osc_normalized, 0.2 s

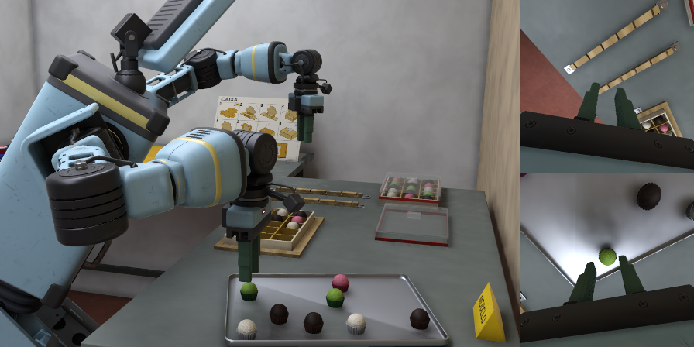R 350 -393 56, 0 0 -100, -41 -91 0, 35. L 590 305 172, 0 0 -100, 35 -94 0, 25. Base. Camera 221 -1430 458, 14 97 -22, 99 -14 1

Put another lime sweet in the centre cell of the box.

[-0.002, -0.002, -0.055, 0.000, 0.000, 0.000, 0.36, 0.000, 0.000, 0.000, 0.000, 0.000, 0.000, 0.54, 0.000, 0.000, 0.000]
